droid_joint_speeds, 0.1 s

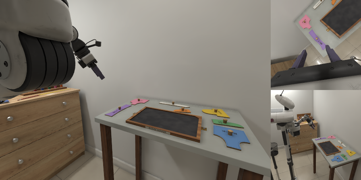R joints -109 71 57 134 88 93 4, 556 241 227, 56 -10 -82, -36 -92 -13, 65. Torso joints 662. Base. Camera 168 -293 282, 77 60 -21, 61 -79 -1

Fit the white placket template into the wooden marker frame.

[0.57, 0.03, 0.29, -0.26, 0.22, -0.20, -0.04, 0.64, 0.000, 0.000, 0.000, 0.00]
